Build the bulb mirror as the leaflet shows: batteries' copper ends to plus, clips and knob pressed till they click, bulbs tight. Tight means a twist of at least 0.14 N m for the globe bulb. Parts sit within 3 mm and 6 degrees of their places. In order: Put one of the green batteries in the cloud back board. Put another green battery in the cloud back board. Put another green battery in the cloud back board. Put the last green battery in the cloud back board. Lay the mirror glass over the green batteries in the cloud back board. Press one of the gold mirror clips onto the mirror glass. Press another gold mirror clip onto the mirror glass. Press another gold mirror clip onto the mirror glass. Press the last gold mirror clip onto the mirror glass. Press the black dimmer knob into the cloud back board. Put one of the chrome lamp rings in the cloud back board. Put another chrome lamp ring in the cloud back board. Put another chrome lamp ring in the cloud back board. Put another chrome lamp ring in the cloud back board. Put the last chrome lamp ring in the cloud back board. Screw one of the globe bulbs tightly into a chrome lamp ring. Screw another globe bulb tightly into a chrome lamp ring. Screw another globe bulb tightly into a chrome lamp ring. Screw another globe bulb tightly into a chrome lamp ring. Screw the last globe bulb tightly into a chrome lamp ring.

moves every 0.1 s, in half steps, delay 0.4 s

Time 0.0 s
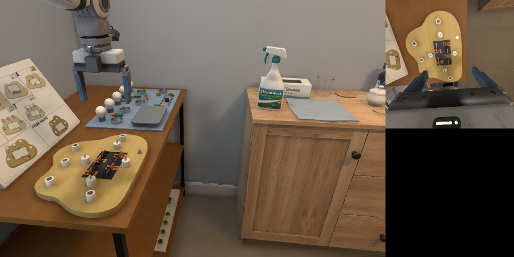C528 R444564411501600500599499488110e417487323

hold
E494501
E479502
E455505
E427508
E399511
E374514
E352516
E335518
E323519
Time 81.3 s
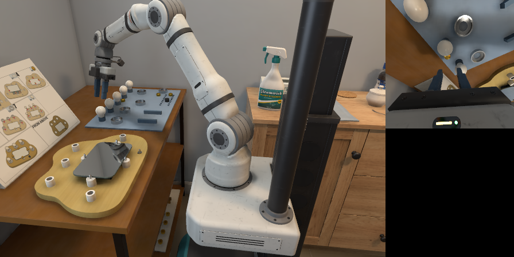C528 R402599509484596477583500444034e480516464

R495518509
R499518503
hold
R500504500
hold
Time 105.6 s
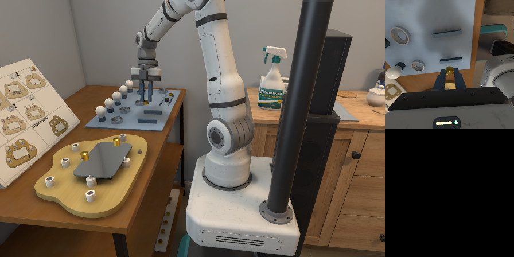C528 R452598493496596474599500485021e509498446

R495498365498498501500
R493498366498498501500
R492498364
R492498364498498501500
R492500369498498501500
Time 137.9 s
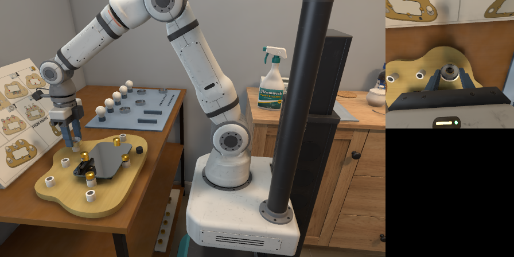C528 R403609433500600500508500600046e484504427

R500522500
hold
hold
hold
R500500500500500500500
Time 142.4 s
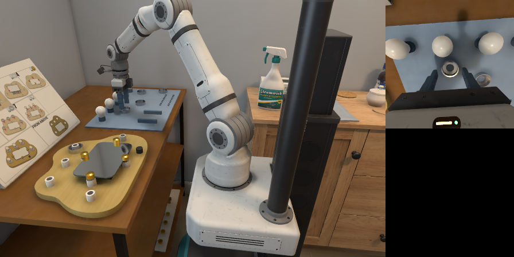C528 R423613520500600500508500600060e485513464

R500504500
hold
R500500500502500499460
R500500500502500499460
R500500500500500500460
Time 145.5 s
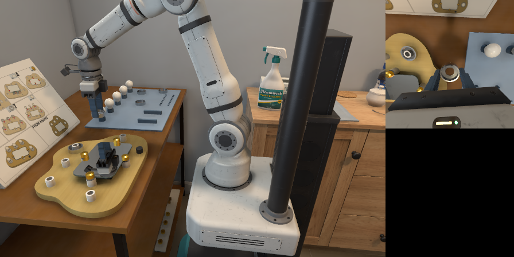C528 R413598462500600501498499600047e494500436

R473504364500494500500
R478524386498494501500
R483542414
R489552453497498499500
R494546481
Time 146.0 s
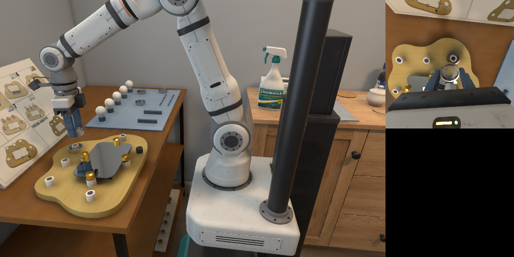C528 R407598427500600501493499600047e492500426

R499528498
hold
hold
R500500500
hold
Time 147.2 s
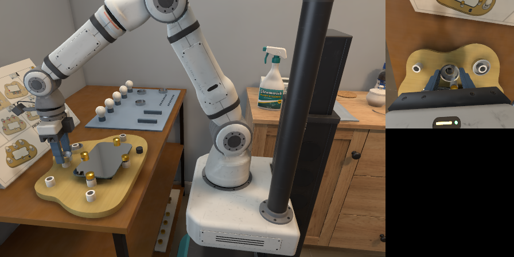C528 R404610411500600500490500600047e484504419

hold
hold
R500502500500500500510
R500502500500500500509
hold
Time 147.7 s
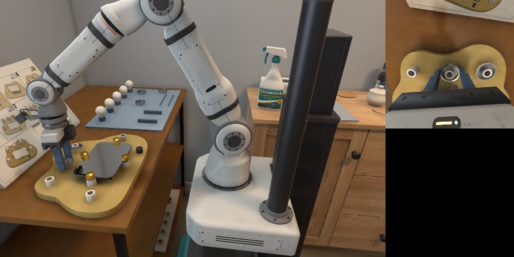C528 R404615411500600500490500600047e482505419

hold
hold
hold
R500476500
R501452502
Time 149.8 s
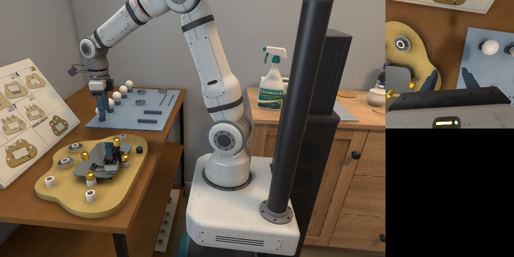C528 R419599473500600500490500600060e496500438

R534502637
R534502637
R534502636
R531508630
R524538598
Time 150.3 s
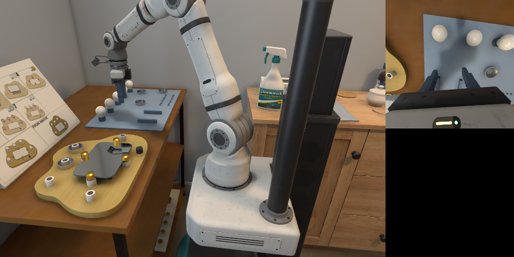C528 R428599507500600500490500600060e494504452

R515566561
R505570526
R502554510
R500528500501500502500
hold
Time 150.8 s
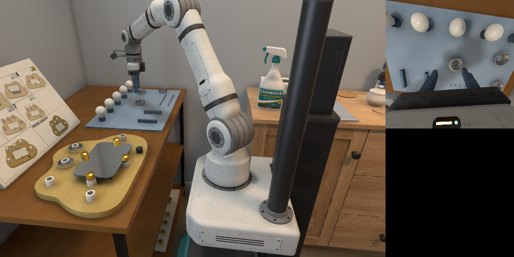C528 R436602540500600500490500600060e491513470

R499500498
hold
hold
R500512500
R500524500
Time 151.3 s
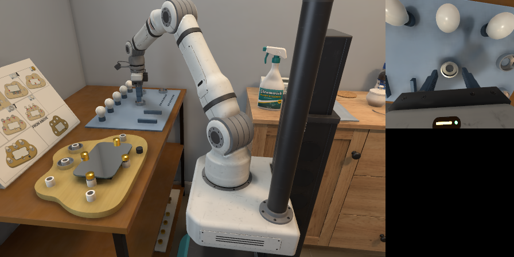C528 R436613543500600500490500600060e489517475

R500530500
R500524500
R500514500
hold
hold
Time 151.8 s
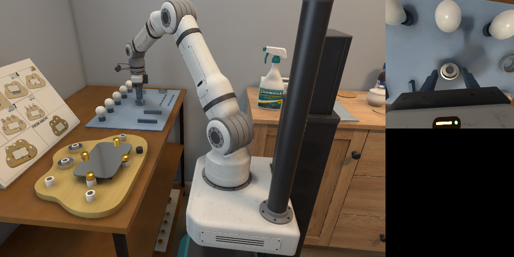C528 R436616543500600500490500600060e489518475

R500498500500500500460
R500500500500500500460
R500500500500500500460
R500500500500500500460
R500500500500500500490
R500500500500500500490
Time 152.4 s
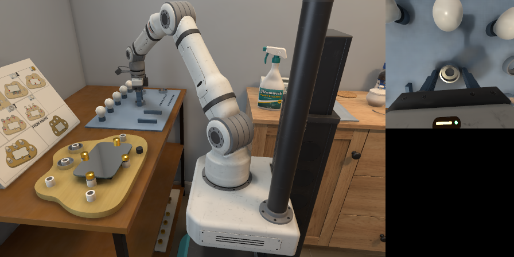C528 R436619543500600500490500600059e488519476

R500500500500500500490
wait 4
R500478500
R500454500
R500422496
R497408484
R487420445500498500500
R479450405500496500500
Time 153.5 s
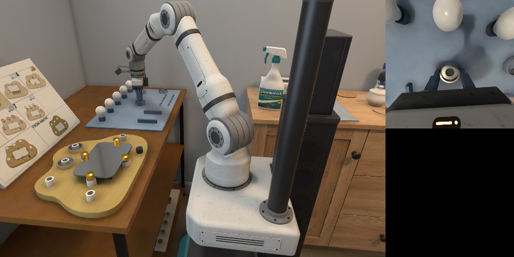C528 R436618543500600500490500600047e488518476

R472480377499496498500
R471492371499496498500
R471500369
R472500368498496501500
R472500368498496501500
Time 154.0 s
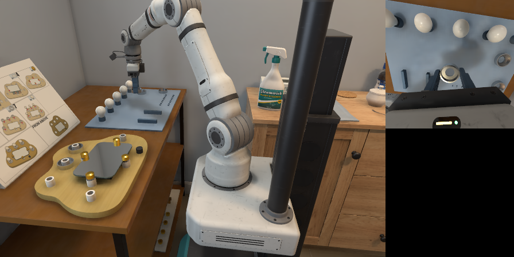C528 R434600533500600500489499599047e492510465

R471500369498496501500
R471500369498496501500
R471500369497494499500
R471500369
R470500367498496501500
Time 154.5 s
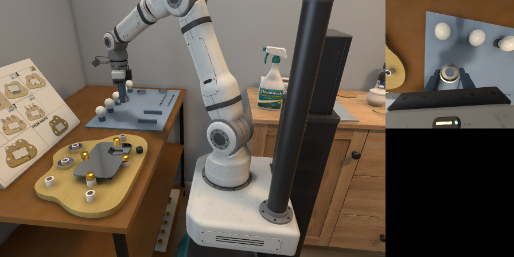C528 R427599500500600501486499599047e496502448

R471500369498496501500
R471500369498496501500
R469500370498496501500
R468500368498496501500
R469500370497496499500
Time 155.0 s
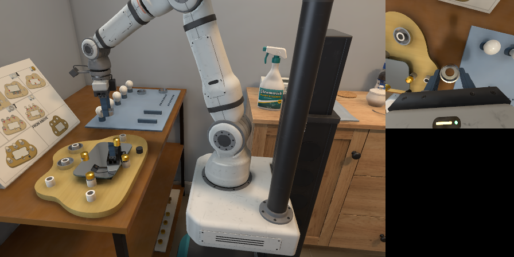C528 R420599466500600501482499598047e498499435

R469500370499496498500
R468500368500496500500
R470500367498496501500
R468498368498496501500
R468502374497496499500
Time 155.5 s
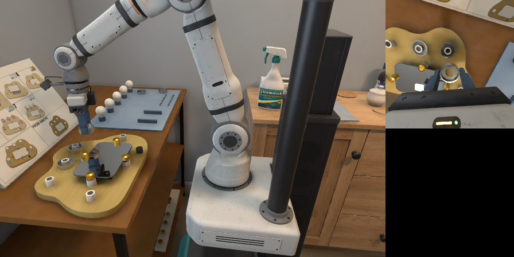C528 R413599433500600500478500598047e496499426

R474522394498496501500
R481542424
R489550459498498501500
R494542485
R499526498
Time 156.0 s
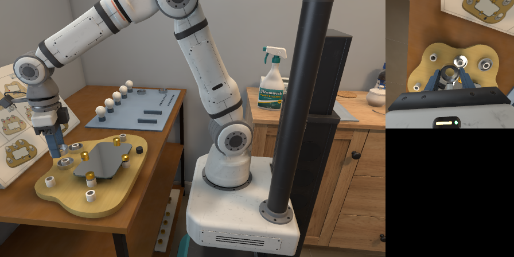C528 R405599400500600501475499597047e489502416

hold
hold
hold
R500502500
R499504498
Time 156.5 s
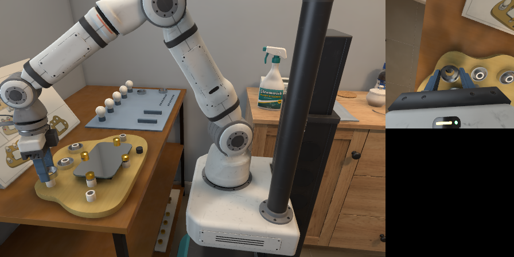C528 R403608389500600500473500596047e483505411

R499510498
R500514500
R500520500
R500524500
R500530500
R500522500
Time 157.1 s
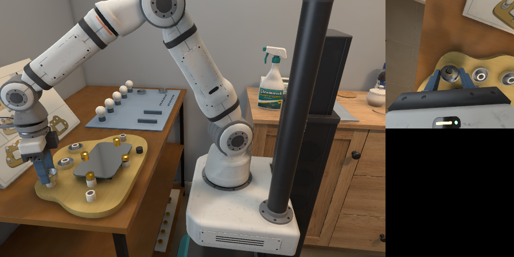C528 R403610389500600500473500596047e482506411

R501508502
hold
hold
R500500500
hold
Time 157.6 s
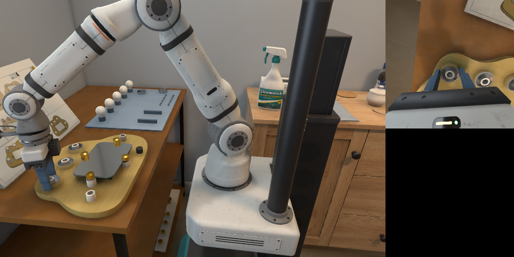C528 R403615389500600500473500596047e480507410

hold
hold
R500500500500500500510
R500500500500500500509
hold
R500500500
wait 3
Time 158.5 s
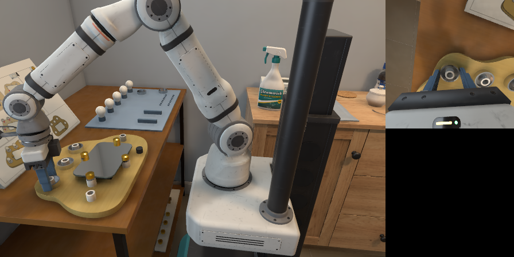C528 R403615389500600500473500596054e480507410

hold
R500478500
R502454504
R504426516
R511418537500500500504
R523440575
R534474611500498500500
R538496631
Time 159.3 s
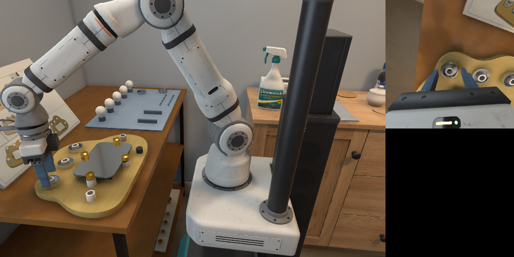C528 R403609390500600500473500596056e482506411

R539500633500496500500
R540500631
R540502631502498499500
R540502631502498499500
R538500631
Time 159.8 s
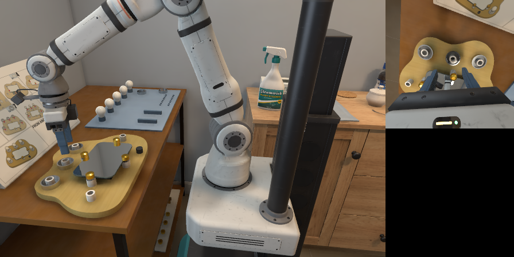C528 R410599413500600499472501596060e493500420

R539500633502496499500
R539500633
R539500633503498501500
R537500634503498501500
R537500634
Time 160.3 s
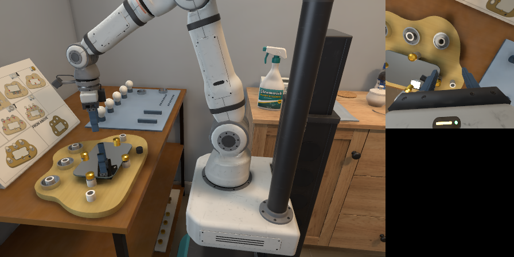C528 R419599447500600499470501595060e500498429

R537502634502496499500
R539502633
R539500633
R537500634502498499500
R537500634502496499500
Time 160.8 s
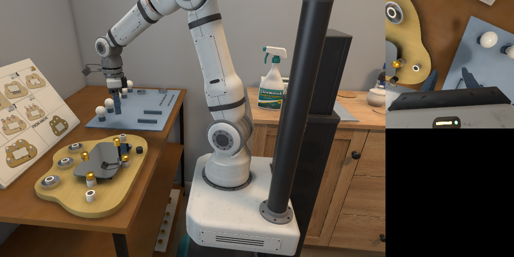C528 R429599480500600499468500595060e502498438

R537500634
R538500636503498501500
R538502636503498501500
R538502636502496499500
R537502634
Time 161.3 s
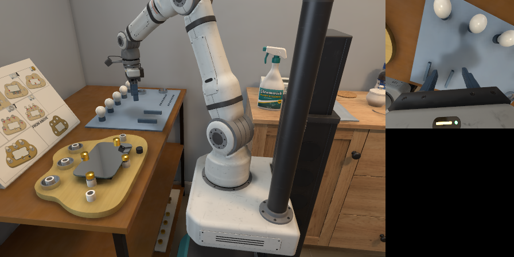C528 R439599514500600499465501594060e499502452

R538500636500498500500
R539500633501498502500
R539500633503496501500
R537504634
R535510629502498499500
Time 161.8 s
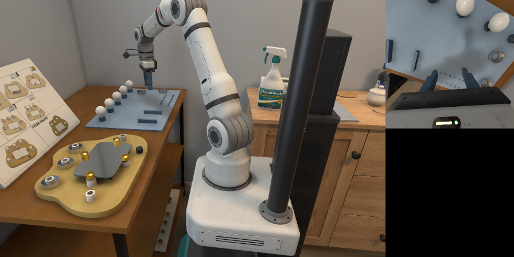C528 R448599548501600500464501593060e497511471

R528540597
R517566560
R506570525
R502554510
R500526500
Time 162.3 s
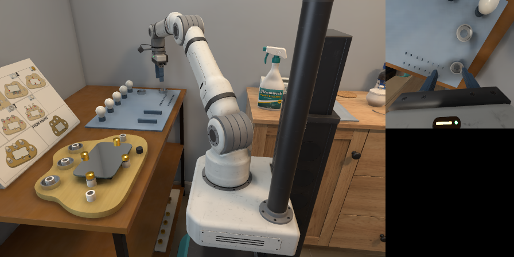C528 R458601581500600500462500592060e496530494

hold
R497502499500498500500
R499500498
hold
hold
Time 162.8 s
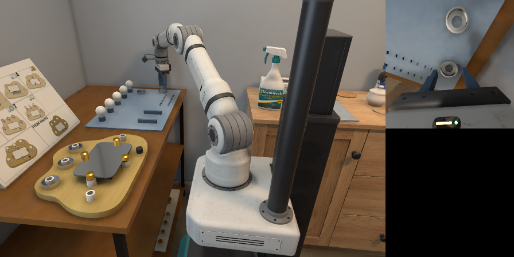C528 R460613586500600500462500592060e496539501

hold
R499512498
R498522496
R498528496
R499522498
R502514499
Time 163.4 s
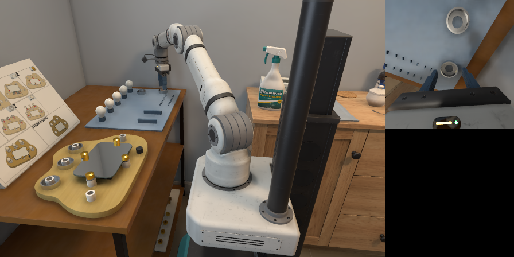C528 R459614586500600500461500592060e496539501

hold
hold
R500498500500500500460
R500500500500500500460
R500500500500500500460
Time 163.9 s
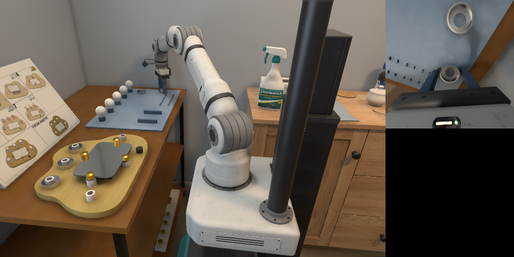C528 R459619585500600500461500592060e495539501

R500500500500500500460
R500500500500500500460
R500500500500500500490
R500500500500500500490
R500500500500500500490
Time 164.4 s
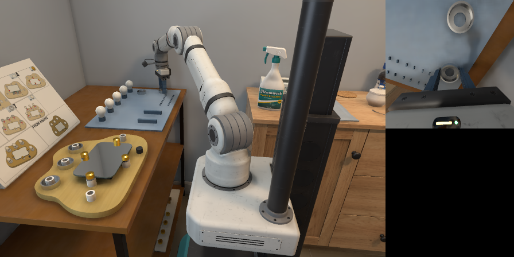C528 R459619585500600500461500592047e495539501

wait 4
R500476500
R499450498
R499414492
R496402476
R492420434
R488458390
R485486363
R483494357500498500500
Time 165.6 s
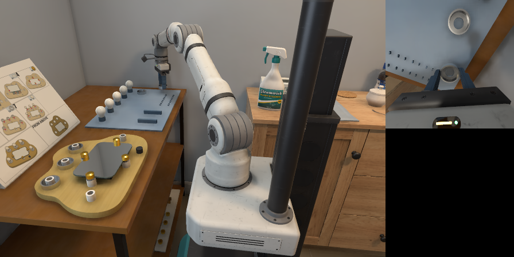C528 R459610585500600500461500592046e496537500

R483500357
R483500357
R484500359497498499500
R484500359
R484500359
